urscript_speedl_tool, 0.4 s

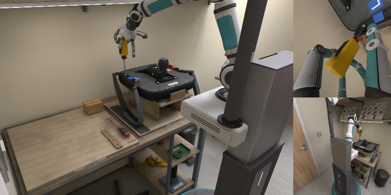R -136 330 1322, -38 75 55, -81 3 -59, 40, tips 0 -30 145, 96 -31 142, 19 20 146, -15 22 146, -89 -29 145. Base. Camera 791, 1 46 89, 100 -2 0

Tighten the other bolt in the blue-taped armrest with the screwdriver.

speedl(in_tool([0.001, -0.004, 0.001, 0.00, 0.00, 0.00]), a=5)
rq_move(215)
set_thumb([0.000, 0.000, 0.000])
set_index([0.000, 0.000, 0.000])
set_middle([0.000, 0.000, 0.000])
set_ring([-0.003, 0.000, -0.002])
set_little([0.000, 0.000, 0.000])
set_base([0.000, 0.000, 0.000])
